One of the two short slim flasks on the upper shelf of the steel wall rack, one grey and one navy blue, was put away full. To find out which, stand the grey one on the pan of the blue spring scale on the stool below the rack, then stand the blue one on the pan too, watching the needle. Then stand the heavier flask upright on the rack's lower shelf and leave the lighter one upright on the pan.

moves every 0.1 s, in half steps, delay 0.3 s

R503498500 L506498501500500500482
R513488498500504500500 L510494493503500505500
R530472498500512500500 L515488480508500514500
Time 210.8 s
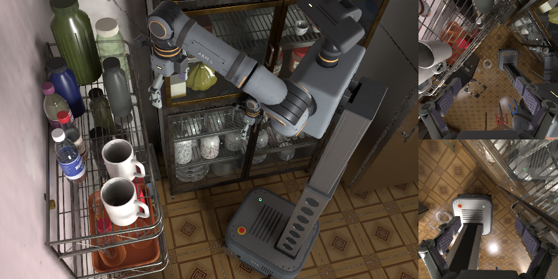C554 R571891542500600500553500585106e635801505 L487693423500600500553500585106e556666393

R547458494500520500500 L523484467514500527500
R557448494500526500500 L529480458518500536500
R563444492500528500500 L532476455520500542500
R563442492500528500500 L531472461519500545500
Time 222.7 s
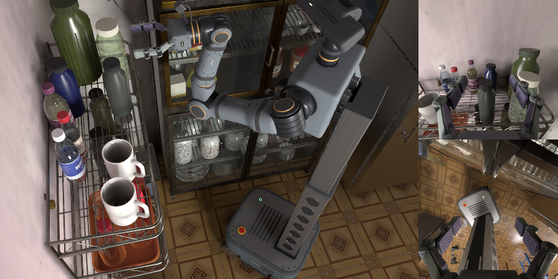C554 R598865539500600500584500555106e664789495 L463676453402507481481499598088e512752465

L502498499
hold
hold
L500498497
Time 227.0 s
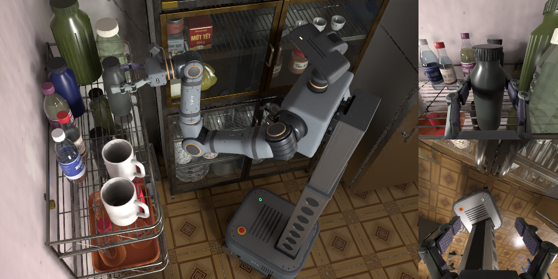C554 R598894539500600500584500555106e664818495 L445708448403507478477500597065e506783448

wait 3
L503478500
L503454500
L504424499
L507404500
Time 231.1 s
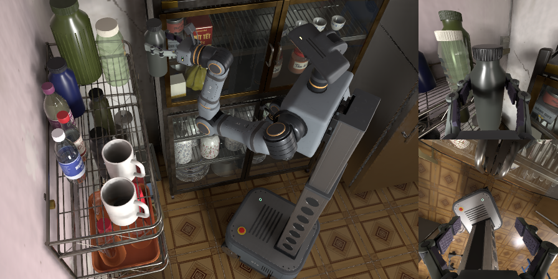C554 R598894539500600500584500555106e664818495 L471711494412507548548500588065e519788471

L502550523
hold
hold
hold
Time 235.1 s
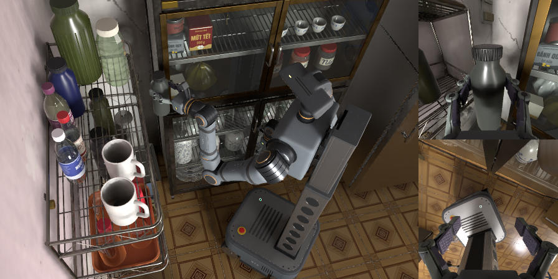C554 R598936539500600500584500555106e663860495 L469775504423508564564500577065e526851456

R500556500e498558501 L502554499e498556501
R500556500e498558501 L502554499e500558500
R502554499e500558500 L503552498e497556500
R502556499e500558500 L503552498e497556500
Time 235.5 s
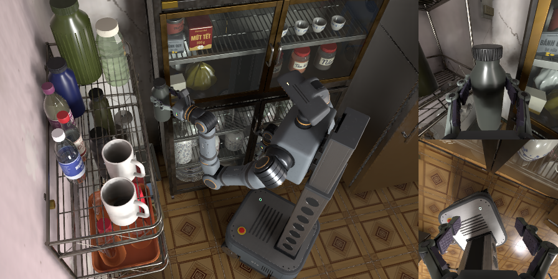C554 R598947539500600500584500555106e664869495 L469786504423508564564500577065e526860456

R502556499e500558500 L504552499e498556501
R502556499e500558500 L503552500e498556501
R502556499e500558500 L503556500e500558500
R500556500e500560500 L503556500e500560500
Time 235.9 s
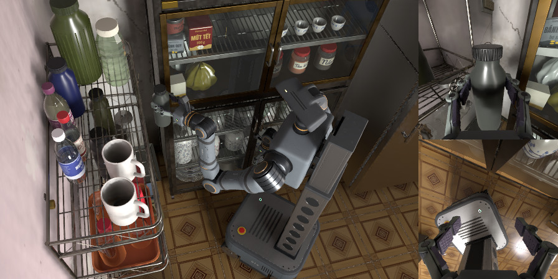C554 R598955539500600500584500555106e664878495 L469794503423508564564500577065e526869456

R500558500e498560501 L502558499e500560500
R500558500e498560501 L503556498e500560500
R502558499e500560500 L502556499e499558498
R502556499e500560500 L503554498e497558500
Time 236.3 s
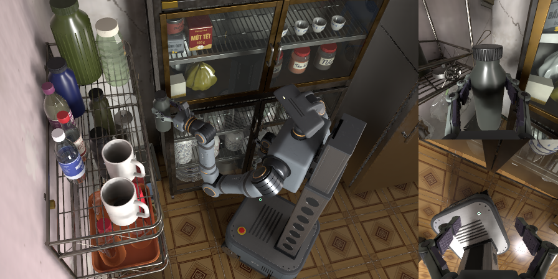C554 R598964539500600500584500555106e664887495 L469803504423508564564500577065e526878456

R502552499e502560499 L503550500e495554503
R500544500e500558497 L503542500e490548507
R500536500e500548497 L503532500e492538506
R500526500e499534498 L502522499e495528503
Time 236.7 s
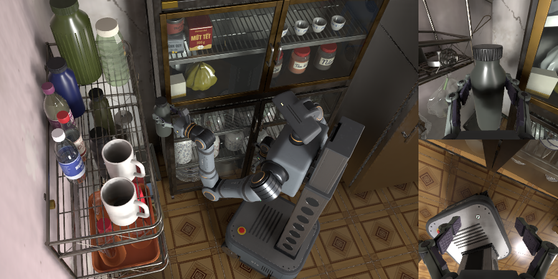C554 R598973539500600500584500555106e663896495 L469812504423508564564500577065e526887456

hold
hold
hold
hold
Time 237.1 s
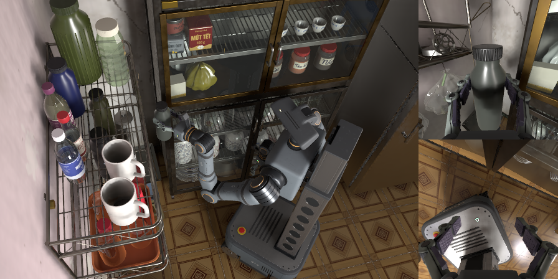C554 R598979539500600500584500555106e664904495 L469818504423508564564500577065e525893457

L501536509500504500500
L498576521500508500500
L496616532500512500500
L494634536500514500500
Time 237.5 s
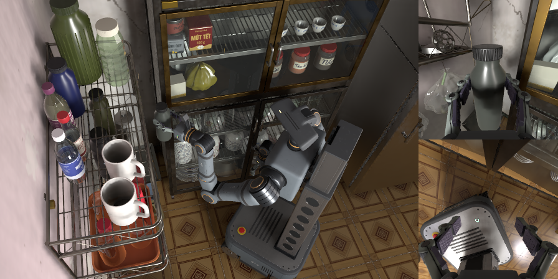C554 R598980539500600500584500555106e663904495 L469819504423508564564500577065e525894457

L494642536500514500500
L494646533500514500500
L491648533500514500500
L487646531500512500500
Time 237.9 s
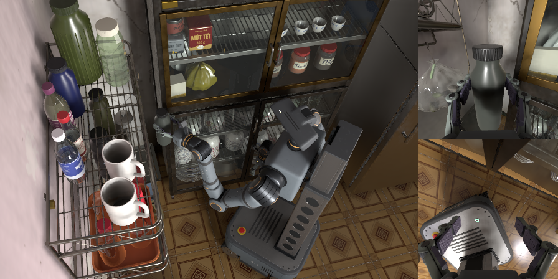C554 R598980539500600500584500555106e663905495 L468836508427507568568500573065e535904452

L482642527500510500500
L476640524500510500500
L467636519500508500500
L457632516500508500500
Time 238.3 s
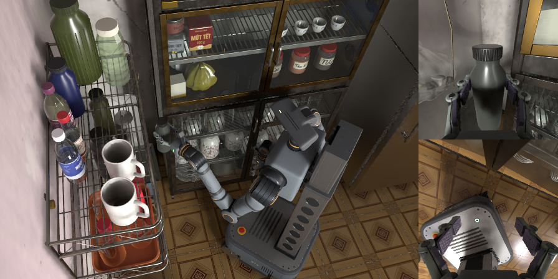C554 R598980539500600500584500555106e663905495 L466859514432507573573500568065e549913443

L445630509
L433628506
L420622500
L409616496
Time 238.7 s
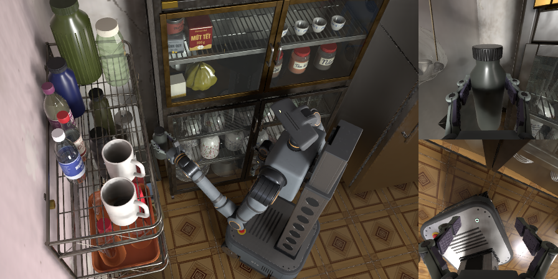C554 R598980539500600500584500555106e663905495 L461880517435507576576500565065e556916435

L401606491
L398596487497496500500
L394582484
L391566481499494498500
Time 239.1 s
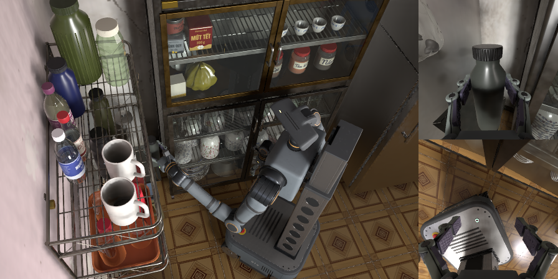C554 R598980539500600500584500555106e663905495 L449899518436507577577500564065e553915432

L389548481499494498500
L387532479500494500500
L395522479500494500500
L409518481500494500500
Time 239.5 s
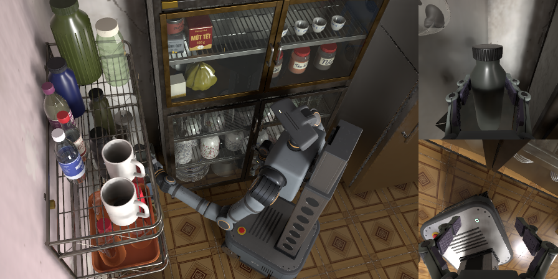C554 R598980539500600500584500555106e663904495 L433913516435507576576500565065e543912433

L435524487
L459528494
L480530497
L493526500
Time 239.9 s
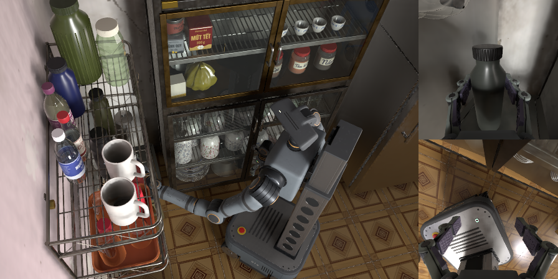C554 R598980539500600500584500555106e663904495 L417918512433507574574499567065e531904438

L498520501
L501514502
hold
hold
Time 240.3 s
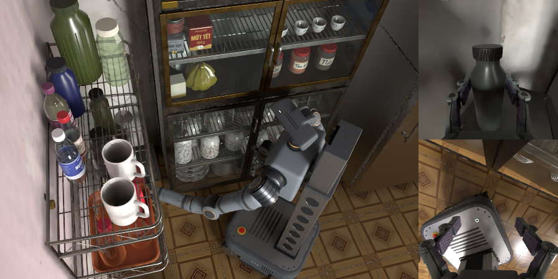C554 R598980539500600500584500555106e664904495 L414924512432508573573499568065e526900441

L501504502
hold
hold
hold
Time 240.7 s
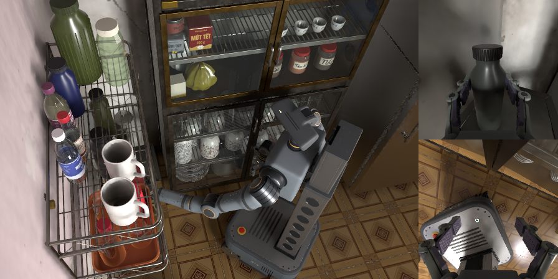C554 R598980539500600500584500555106e663904495 L413925512432507573573499568065e525899442

L501506502
L503510500
hold
L503510500
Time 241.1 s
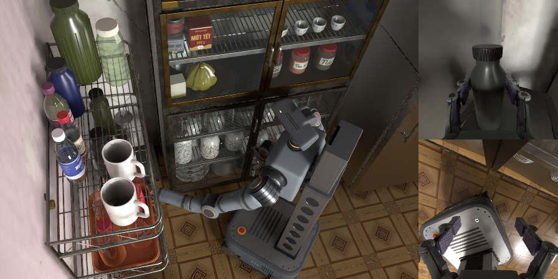C554 R598980539500600500584500555106e663905495 L413925512432507573573499568065e525899442

hold
hold
hold
L503510500498500501523
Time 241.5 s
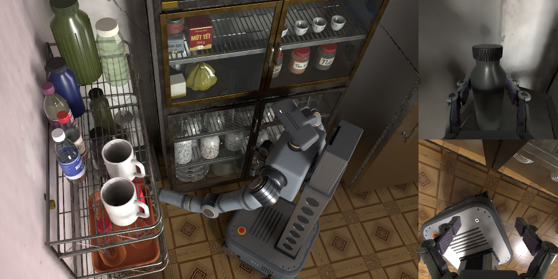C554 R598980539500600500584500555106e663905495 L413925512432507573573499568065e525899442

hold
hold
hold
L502494499500500500500
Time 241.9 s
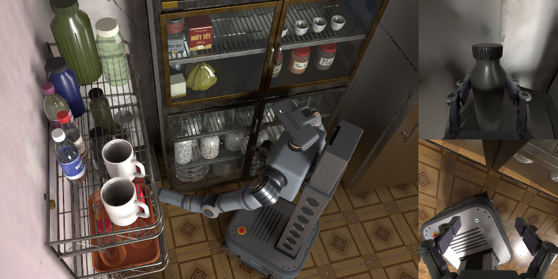C554 R598980539500600500584500555106e663905495 L414926512432508573573500568068e525899442

L502496499
L505498494
L519496482
L535496466
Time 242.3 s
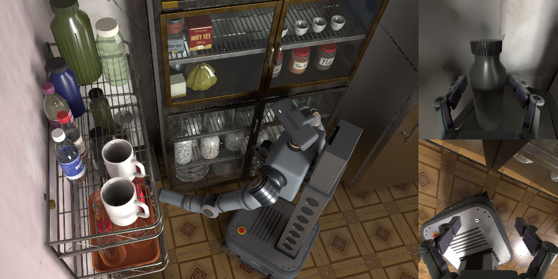C554 R598980539500600500584500555106e663905495 L413927512432507573573500568088e525899442

L551494452499500498500
L560492446495502496500
L564492448494502495500
L563492453490504492500
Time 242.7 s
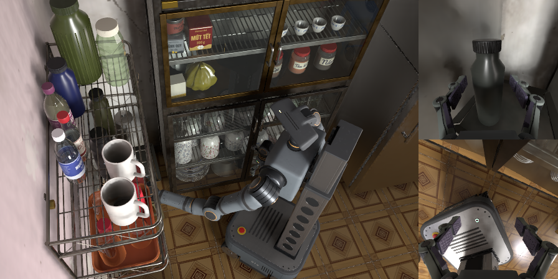C554 R598980539500600500584500555106e663904495 L415927510432508573573500568088e527901440

L560492457489504491500
L558492461488504489500
L559492466488504489500
L560492467486504488500
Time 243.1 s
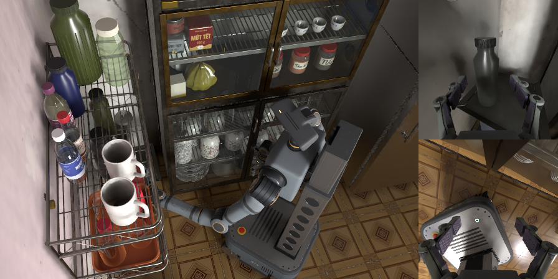C554 R598980539500600500584500555106e663905495 L424926502433512573574500568088e536908428

L564492470484502487500
L567492470481502484500
L570490470478500483500
L577488470476500480500
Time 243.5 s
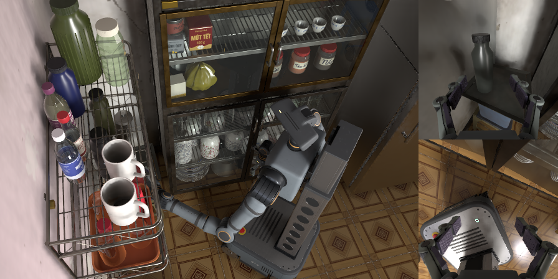C554 R598980539500600500584500555106e663905495 L434925495436522573575500566088e542910418

L584486470475498478500
L595482468473496475500
L608480466470494472500
L615478465468490469500
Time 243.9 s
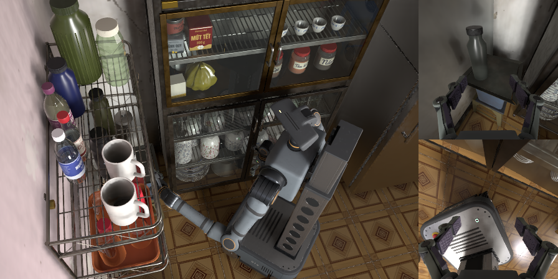C554 R598980539500600500584500555106e663905495 L445924491438536570575501566088e547910408

L613478467471490469500
L597480471474490474500
L564486479483494483500
L534492489490496490500
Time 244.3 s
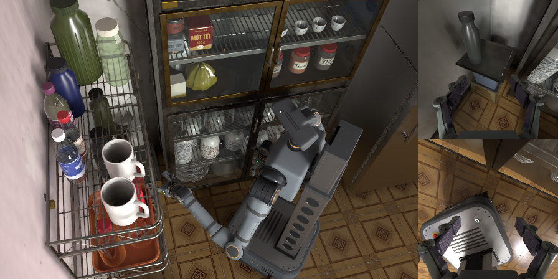C554 R598980539500600500584500555106e663905495 L461921486443555561573500568088e551906397

hold
hold
hold
hold
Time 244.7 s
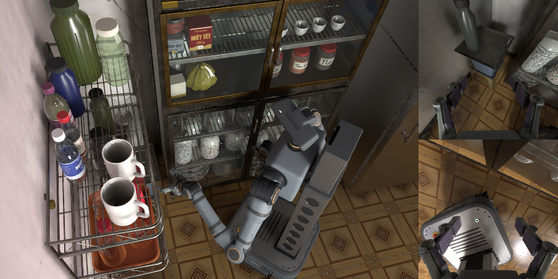C554 R598980539500600500584500555106e663905495 L471919482446565553570500571088e552904392

hold
hold
L501498502
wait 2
L501498502
hold
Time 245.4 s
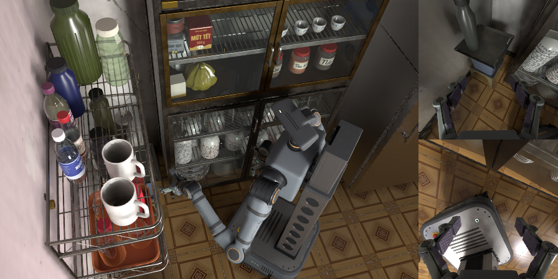C554 R598980539500600500584500555106e663905495 L471919482446565553570500571088e552904392

hold
hold
R503498500 L502496499
R503492500 L502490499
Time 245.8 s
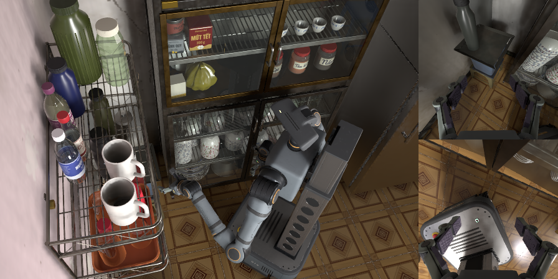C554 R598980539500600500584500555106e663905495 L471919483446566553570500571088e552904393

R503484500e501484502 L502482499e497484500
R500472500e500472500 L501470502e498472501
R500460500e500458500 L501458502e501460502
R500450500e500450500 L501448502e498450501
R502438499e500444497 L502438499e496442498
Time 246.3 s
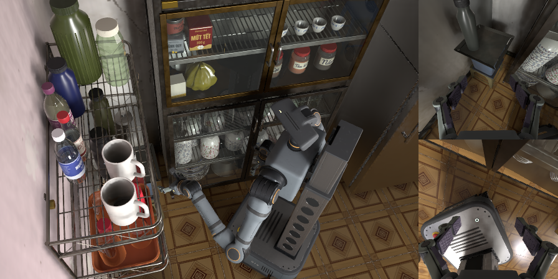C554 R598979539500600500584500555106e664904495 L471918483446566553570500571088e551904393

R502430499e500440497 L502430499e492436496
R502430499e500438497 L502428499e492436496
R503436500e500440500 L503432500e496438498
R501440502e500442500 L503438500e497440500
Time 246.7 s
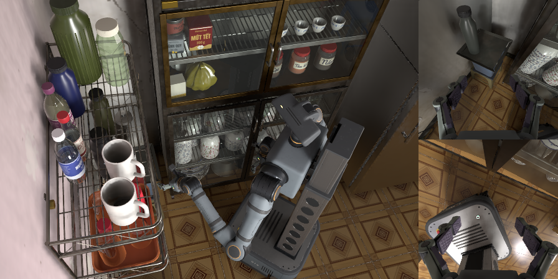C554 R598971539500600500584500555106e664897495 L471910483446565553570500571088e551897393

R501444502e500442500 L503442500e501444502
R500442500e500442500 L503442500e500442500
R500440500e500442500 L501440502e498442501
R500440500e500442500 L500440500e498442501
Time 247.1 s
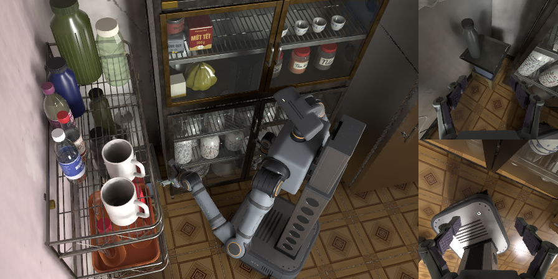C554 R598961539500600500584500555106e664888494 L471900483446566553570500571088e551887392

R502442499e500442500 L500440500e498442501
R503442500e500442500 L502440499e499440498
R503442500e500442500 L503440500e500442500
R501442502e500442500 L503440500e500442500
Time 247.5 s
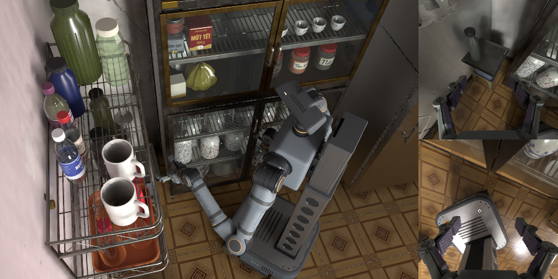C554 R598954539500600500584500555106e664879494 L471893483446565553570500571088e551878392

R500440500e500442500 L503438500e500442500
R500442500e500442500 L503440500e500442500
R502444499e500442500 L503442500e500442500
R502442499e500442500 L503442500e500442500
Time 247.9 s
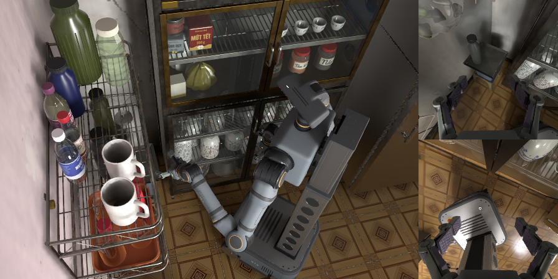C554 R598944539500600500584500555106e664871494 L471883483446566553570500571088e551870392

R503440500e500442500 L503440500e498442501
R503442500e500442500 L502442499e500442500
R501444502e500442500 L502442499e500442500
R500442500e500442500 L502440499e500442500
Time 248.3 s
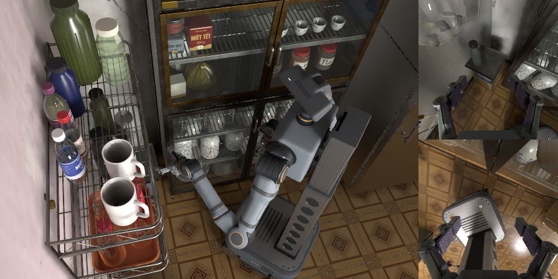C554 R598935539500600500584500555106e664862494 L471874483446566553570500571088e551861392

R500440500e500442500 L503440500e498442501
R502440499e500442500 L501440502e498442501
R503442500e500442500 L501440502e498442501
R503444500e500442500 L503442500e500442500
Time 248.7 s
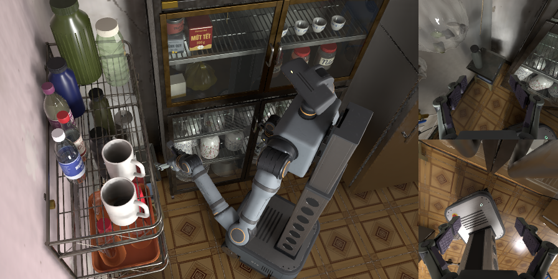C554 R598926539500600500584500555106e664853494 L471865483446566553570500571088e551852392

R503446500e501442502 L503442500e501442502
R500450500e500442503 L503448500e505446504
R502458499e500448503 L503456500e508452504
R502470499e500462503 L503470500e505464504
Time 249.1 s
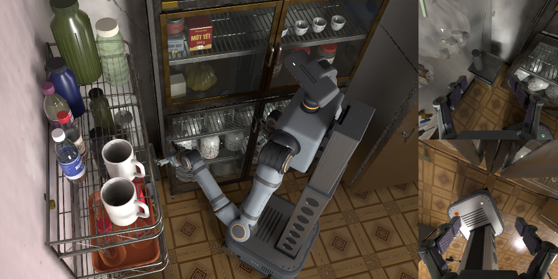C554 R598917539500600500584500555106e664844494 L470856483446566553570500571088e551843392

R503482500e501478502 L502482499e503478500
hold
hold
hold
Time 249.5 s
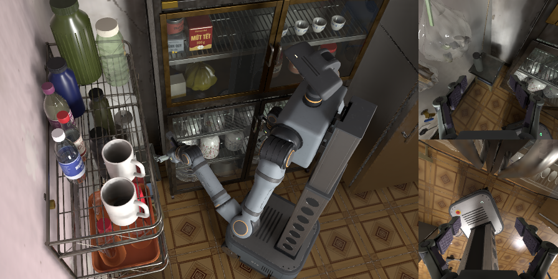C554 R598912539500600500584500555106e664836495 L471850483446566553570500571088e552836393

hold
L504460517502500503506
L507422534505498504500
L509382550507496507500
L510362559510494508500
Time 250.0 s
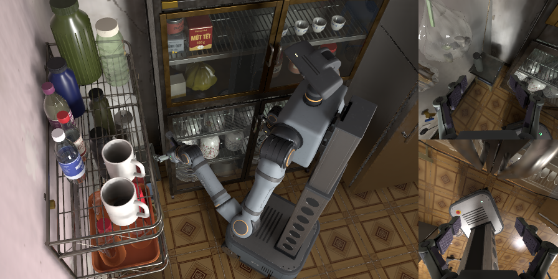C554 R598911539500600500584500555106e664835495 L470850483446566553570500571088e552834393

L510352559510494510500
L509348555512494511500
L506344547512494511500
L503342539514492512500
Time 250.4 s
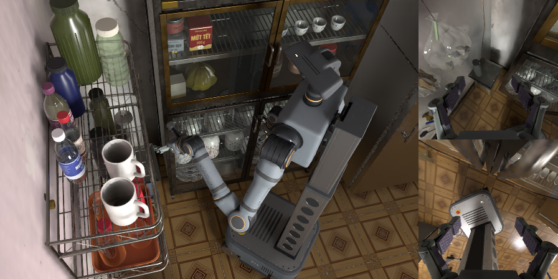C554 R598911539500600500584500555106e664835495 L471836488444562554569499572094e549839402

L497340531512490514500
L494340523513490515500
L492340516514488517500
L490338507515488518500
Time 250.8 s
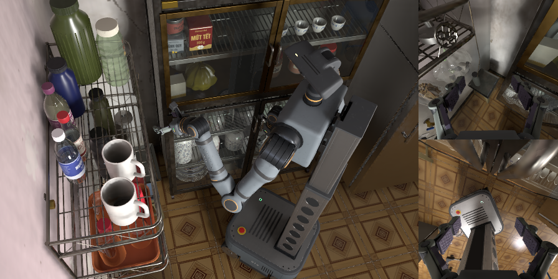C554 R598911539500600500584500555106e664835495 L472813496439556556567498574094e543842425

L489338495517486520500
L491336487515486521500
L497338478516484523500
L504338470516482526500
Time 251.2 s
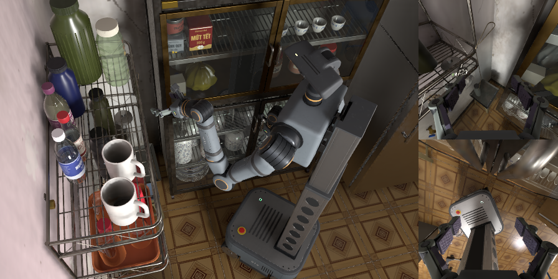C554 R598911539500600500584500555106e664835495 L470789500431547556563498578094e535836445

L510342461517480527500
L515344455516478530500
L516348447515474528500
L515350441514470530500
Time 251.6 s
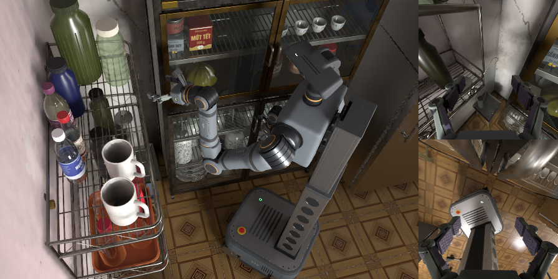C554 R598911539500600500584500555106e664835495 L469765497423534554557498582094e525825456

L506354432511466526500
L496360425509464523500
L479372415505462518500
L461384403503460515500
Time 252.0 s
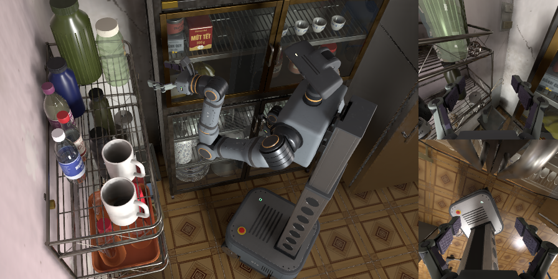C554 R598911539500600500584500555106e664835495 L471741490413518546546499589094e519812466

L444398393501458509500
L431410385500458503500
L421422382499460496500
L416432381500462490500
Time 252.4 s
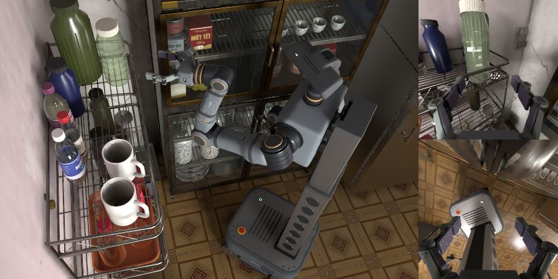C554 R598911539500600500584500555106e664835495 L469721479404507529529500596094e513797468

L406442388500464486500
L395452400500468483500
L383468431500472483500
L376484460500476483500
